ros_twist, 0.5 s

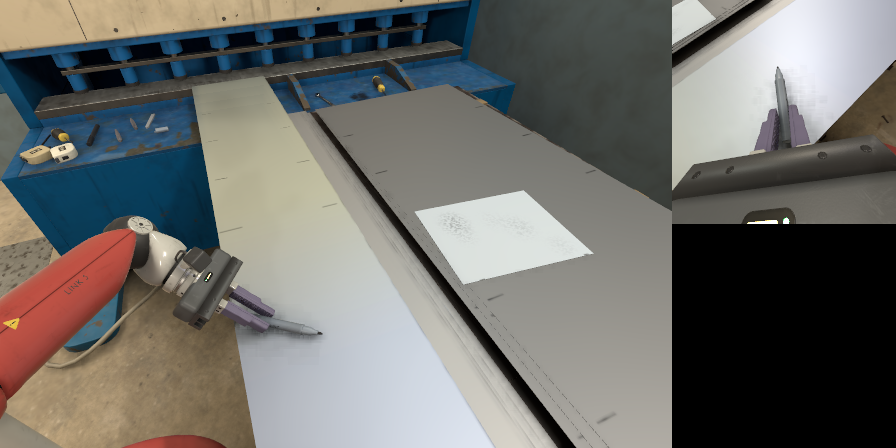R 346 154 20, 67 -46 -58, -56 -83 0, 15. Camera 354 -191 506, 24 70 -67, 94 -35 -2

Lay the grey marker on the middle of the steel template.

twist: {linear: {x: 0.016, y: -0.011, z: 0.055}, angular: {x: 0.00, y: 0.00, z: 0.00}}
gripper: {position: 0.000}
